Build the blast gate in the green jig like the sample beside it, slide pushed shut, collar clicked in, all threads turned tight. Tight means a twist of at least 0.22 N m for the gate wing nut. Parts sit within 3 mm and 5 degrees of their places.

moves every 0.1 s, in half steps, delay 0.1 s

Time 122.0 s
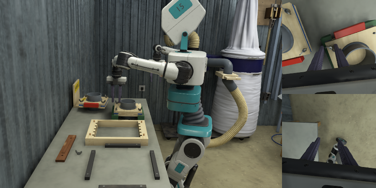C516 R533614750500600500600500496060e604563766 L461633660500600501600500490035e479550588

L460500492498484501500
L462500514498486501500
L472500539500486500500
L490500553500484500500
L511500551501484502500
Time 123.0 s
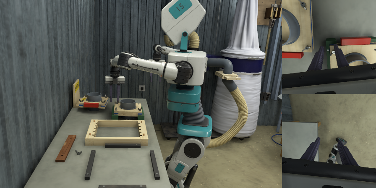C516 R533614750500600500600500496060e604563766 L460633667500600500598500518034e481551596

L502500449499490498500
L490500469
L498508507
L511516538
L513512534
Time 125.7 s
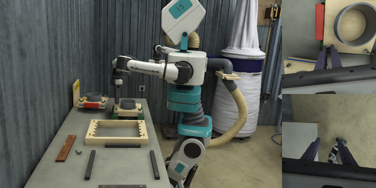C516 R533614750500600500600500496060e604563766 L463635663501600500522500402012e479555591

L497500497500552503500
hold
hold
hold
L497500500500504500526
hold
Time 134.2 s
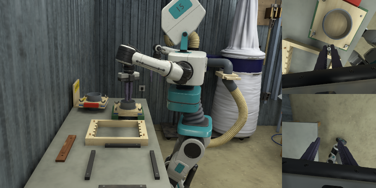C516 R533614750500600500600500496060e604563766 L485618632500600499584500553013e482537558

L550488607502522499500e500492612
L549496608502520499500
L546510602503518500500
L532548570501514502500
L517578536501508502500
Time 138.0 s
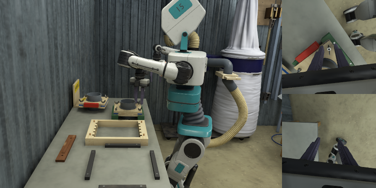C516 R533614750500600500600500496060e604563766 L501635666500600500590500456034e481549596

L521490519
L533490517500494500500e511488525
L542496509500486500500e510488521
L538500492500484500500e504490505
L529502473502486499500e498492488
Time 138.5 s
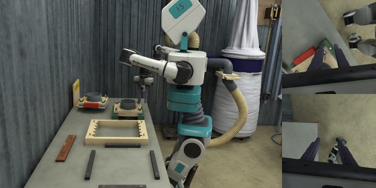C516 R533614750500600500600500496060e604563766 L508633669499600500593501462035e483547601

L511500454500484497500
L490500448499484498500
L473502458499484498500
L462500480500484500500
L463500505498484501500
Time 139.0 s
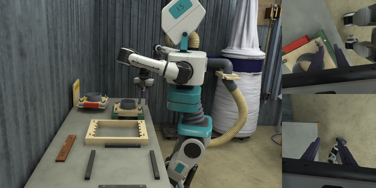C516 R533614750500600500600500496060e604563766 L506633659500600501597500477034e480545591

L466500528498484501500
L480500548500484500500
L499500558500486500500
L521500553501486502500
L535500533501484502500
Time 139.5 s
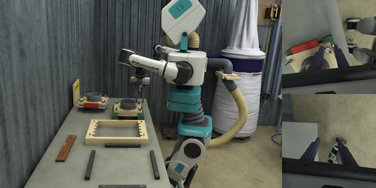C516 R533614750500600500600500496060e604563766 L502633669501600500600499490035e482547598

L540500508501484502500
L538500486502486499500
L529500463502486499500
L509498448500486500500
L489500449499484498500
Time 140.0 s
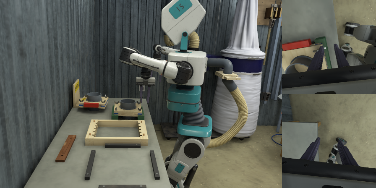C516 R533614750500600500600500496060e604563766 L511633667500600501600500504034e483545601

L470500468500484500500
L461502491500484500500
L459500513499484498500
L465500540497484500500
L481500558498486501500
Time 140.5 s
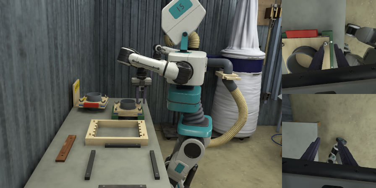C516 R533614750500600500600500496060e604563766 L502633664501600500598499521034e482546595

L502500556501486502500e517498548
L522500542501484502500
L535500520501484502500
L541500499503486500500
L539500472502486499500
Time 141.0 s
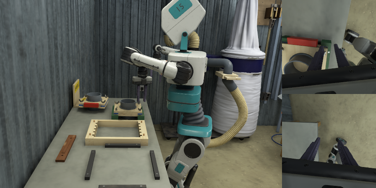C516 R533614750500600500600500496060e604563766 L506633673500600500594500534035e485545604

L527500454500486500500
L507500450499484498500
L484500459499484498500
L465500480499484498500
L456500498498484501500
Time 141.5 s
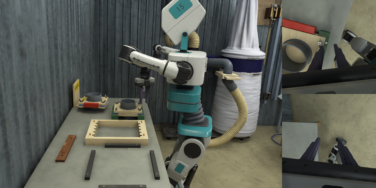C516 R533614750500600500600500496060e604563766 L507633663501600501588499548034e482542596

L455500524498484501500
L463500546500484500500
L482500554500486500500
L507500546500486500500
L526500531501486502500
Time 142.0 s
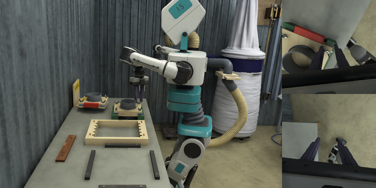C516 R533614750500600500600500496060e604563766 L501633673500600499580500560035e484545603

L539500512501486502500
L545500488502484499500
L543500467502484499500
L527500454500484500500
L500498456500484500500
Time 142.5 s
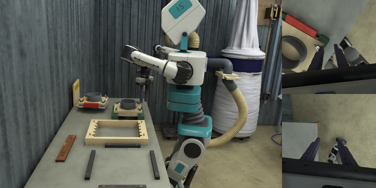C516 R533614750500600500600500496060e604563766 L510633670500600500572500570034e485543604

L474500469499484498500
L457502483499484498500
L448502507499486498500
L449500530497486500500
L465500545498484501500
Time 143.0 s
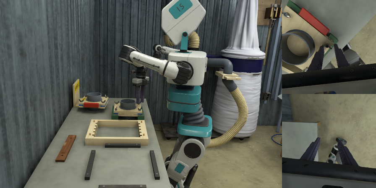C516 R533613750500600500600500496060e604563766 L501633667501600500561499579034e483542597

L492500546500484500500
L516500538501486502500
L533500524501486502500
L546498506503486500500
L551500483502484499500
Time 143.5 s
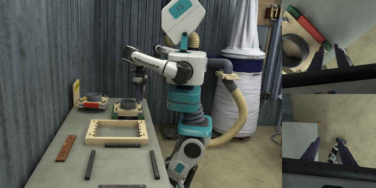C516 R533614750500600500600500496060e604563766 L502633676500600500549500587035e486544606

L540500467502484499500
L515498459500484500500e495478473
L486500462499484498500
L467500470499484498500
L449502488497484500500
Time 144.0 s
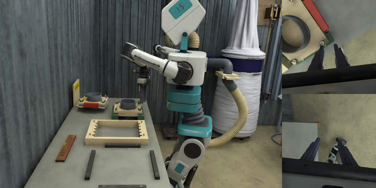C516 R533614750500600500600500496060e604564766 L505633667500600501534499594034e485539599

L442500509498486501500
L454500523498492501500
L480502522
L509508498
L527514473
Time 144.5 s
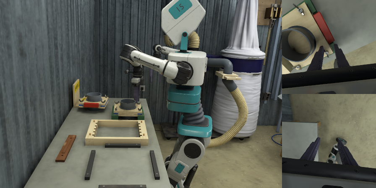C516 R533614750500600500600500496060e604564766 L497633670500600500527500596035e484541600

L522512474
hold
L500500497
L499500498500500500466
L500500500
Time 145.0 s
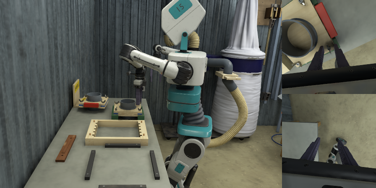C516 R533614750500600500600500496060e604564766 L501635666500600500528500596034e484541598

hold
hold
hold
hold
hold
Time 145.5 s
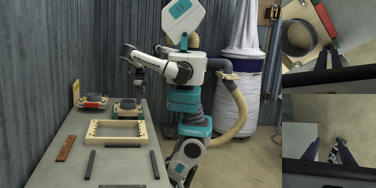C516 R533614750500600500600500496060e604564766 L501635666500600500528500596013e484541598

hold
L500500500500536500500
L500500500500572500500
L500500500500584500500
L500500500500586500500
L500500500500588500500
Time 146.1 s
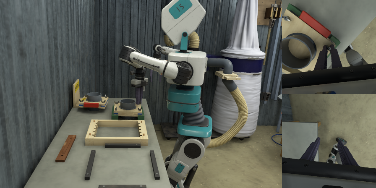C516 R533614750500600500600500496060e604564766 L500635666500600500576500565012e483544597

L500500500500586500500
L500500500500586500500
L500500500499586498500
L500500500499586498500e497506497
L500500500502586499500
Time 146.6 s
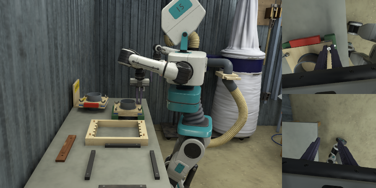C516 R533614750500600500600500496060e604564766 L500635666500600500599500489012e482547596

L500500500502586499500
L500500500500582500500
L500500500500552500500
L500500500500522500500
hold
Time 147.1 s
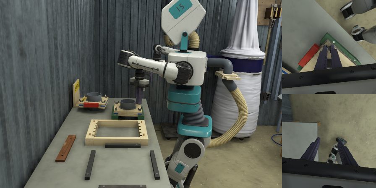C516 R533614750500600500600500496060e604563766 L500635666500600500580500440012e481549596

hold
L500500500500502500526
hold
hold
hold
hold
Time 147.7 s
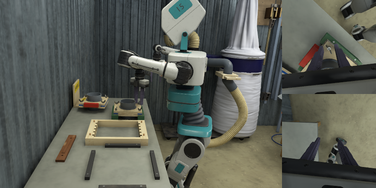C516 R533614750500600500600500496060e604563766 L500635666500600500579500439038e481549596

hold
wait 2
L503484500
L506462500
L514438501
L524422501
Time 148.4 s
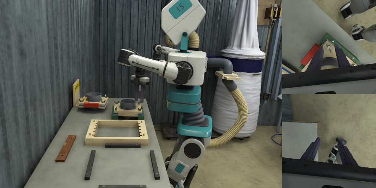C516 R533614750500600500600500496060e604563766 L502628666500600501579500439038e482545595

L534408500
L538404502
L537410503e521448506
L531420503
L523438502
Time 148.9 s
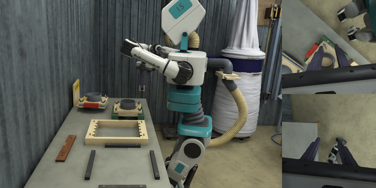C516 R533614750500600500600500496060e604563766 L511603667500600500579501439038e486532596

L514460501
L506482500
hold
L500500500
hold
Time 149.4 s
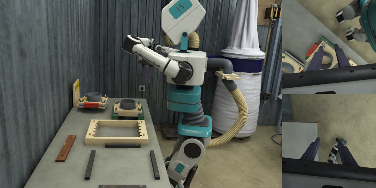C516 R533614750500600500600500496060e604563766 L513598667500600500579500439038e488529596

hold
hold
hold
hold
hold
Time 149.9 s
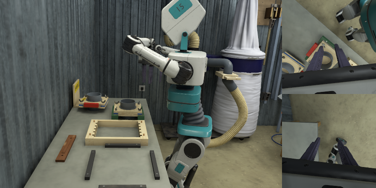C516 R533614750500600500600500496060e604563766 L513598667500600500579500439038e488529596

done
